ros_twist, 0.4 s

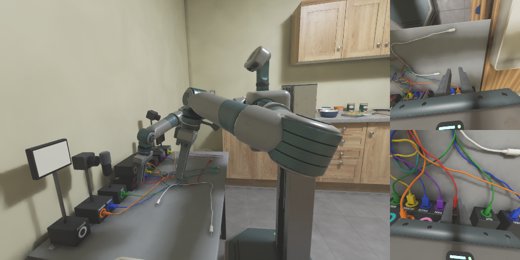R 703 171 841, 25 -1 -97, 4 100 0, 12. L 402 440 1023, 27 0 -96, 0 100 0, 23. Base. Camera 236 1039 1301, 17 -96 -20, -99 -16 -6

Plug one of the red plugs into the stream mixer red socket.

right_twist: {linear: {x: 0.040, y: -0.004, z: 0.002}, angular: {x: 0.00, y: 0.00, z: 0.00}}
right_gripper: {position: 0.000}
left_twist: {linear: {x: -0.002, y: 0.000, z: 0.001}, angular: {x: 0.00, y: 0.00, z: 0.00}}
left_gripper: {position: 0.023}
cmd_vel: {linear: {x: -0.002, y: 0.000}, angular: {z: -0.001}}
